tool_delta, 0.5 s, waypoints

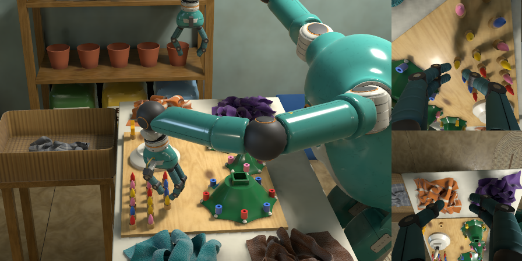R -13 749 1994, 0 100 0, 99 0 10, 47, tips 0 -32 145, 12 32 147, -12 31 147. L -66 891 1352, 14 98 12, -91 8 42, 21, tips 0 19 145, 12 -18 147, -12 -19 146. Base. Camera 1714, 0 47 88, 100 -1 0

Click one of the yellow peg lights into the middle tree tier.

R500500500500500500501t500500500i500500500m500500500 L503501518500500500483t500491500i500510500m500507500 B500500500
